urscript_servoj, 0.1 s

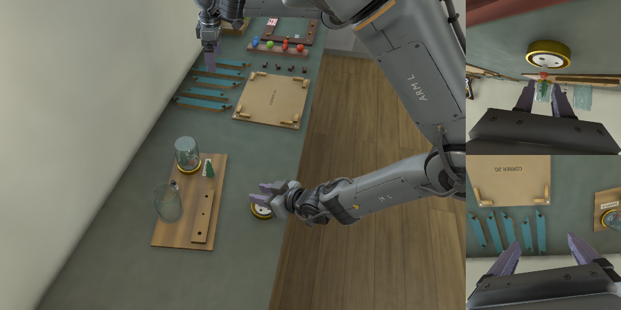R joints -23 4 -3 123 13 -100 -8, 297 -255 1047, 0 0 -100, 0 100 0, 94. L joints -48 21 -23 87 0 22 -6, 113 147 885, 70 -46 -54, 55 83 1, 34. Torso joints 703. Base. Camera 83 683 1657, 12 -65 -75, -99 -14 -4
servoj([-0.3956, 0.0705, -0.0601, 2.1476, 0.2335, -1.7532, -0.1469]) # right
rq_move(0) # right
servoj([-0.8390, 0.3621, -0.3988, 1.5100, -0.0038, 0.3806, -0.0999]) # left
rq_move(162) # left
set_torso([0.703])
set_base([0.000, 0.000, 0.0000])

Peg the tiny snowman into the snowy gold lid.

servoj([-0.9123, 0.4142, -0.3794, 1.7598, 0.0195, 0.1281, -0.1241]) # left
set_base([0.000, 0.000, -0.0001])
